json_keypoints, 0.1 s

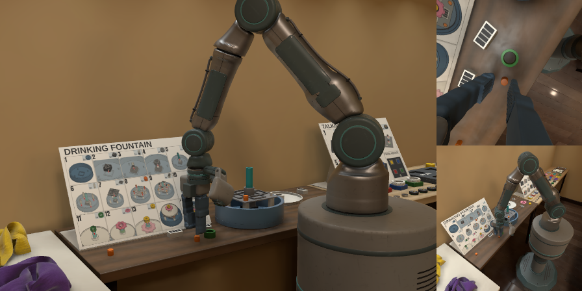R 396 215 39, 0 0 -100, -100 0 0, 29. Base. Camera -618 1073 470, 73 -67 -14, -68 -74 -1
{"arm": {"points": [396.5, 214.5, 159.5, 420.7, 214.5, 39.4, 371.7, 214.6, 39.5]}, "base": [0.0, 0.0, 0.000]}

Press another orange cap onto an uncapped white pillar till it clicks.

{"arm": {"points": [396.2, 213.4, 159.2, 420.4, 213.5, 39.1, 371.4, 213.6, 39.2]}, "base": [0.0, 0.1, 0.000]}
